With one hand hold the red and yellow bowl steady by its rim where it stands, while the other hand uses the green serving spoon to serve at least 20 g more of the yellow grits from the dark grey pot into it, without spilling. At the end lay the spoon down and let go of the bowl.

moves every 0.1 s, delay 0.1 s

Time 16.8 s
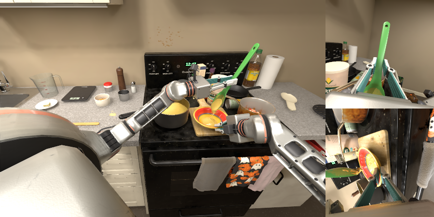C534 R563614379486564575512577437006e597583250 L572566401597487522522503403022e444607345

L491498499502501491500
L495499499501500495500
L498499499500500497500
L499499499
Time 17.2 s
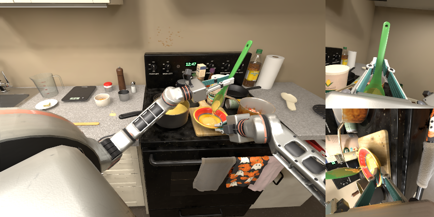C534 R563614379486564575512577437006e597583250 L569565401595476521522503402022e445613340

L499499499500500499500
hold
L499500500500500499500
hold
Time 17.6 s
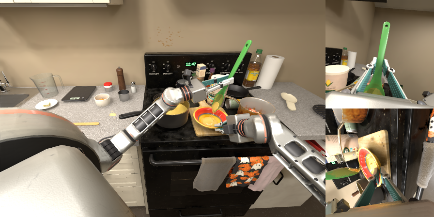C534 R563615379486564575512577437006e597583250 L569565401595475521522502402021e446614339

L499500500500500499500
hold
hold
L499500499500500499500
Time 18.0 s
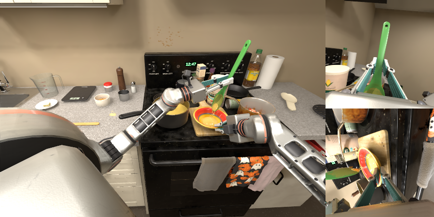C534 R563615379486564575512577437006e597583250 L569565401594474521522502402021e446614338

hold
hold
L499499500
L499499500501500499500
